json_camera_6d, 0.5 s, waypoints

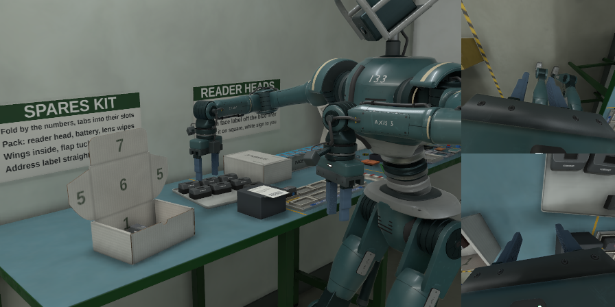R -76 67 1602, 2 97 22, 61 -19 77, 68. L 232 127 1070, 1 97 23, -38 -20 90, 36. Base. Camera 1346, -2 -97 -22
{"right": {"position": [-0.076, 0.067, 1.602], "rotation": [-0.790, -0.124, 0.601, 0.613, -0.187, 0.767], "gripper": 0.068}, "left": {"position": [0.232, 0.127, 1.070], "rotation": [-0.926, 0.098, -0.366, -0.378, -0.203, 0.903], "gripper": 0.036}, "base": [0.000, 0.000, 0.000]}

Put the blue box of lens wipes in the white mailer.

{"right": {"position": [-0.076, 0.021, 1.795], "rotation": [-0.758, -0.128, 0.639, 0.651, -0.178, 0.738], "gripper": 0.068}, "left": {"position": [0.232, 0.126, 1.070], "rotation": [-0.926, 0.097, -0.366, -0.378, -0.202, 0.903], "gripper": 0.036}, "base": [0.000, 0.000, 0.000]}
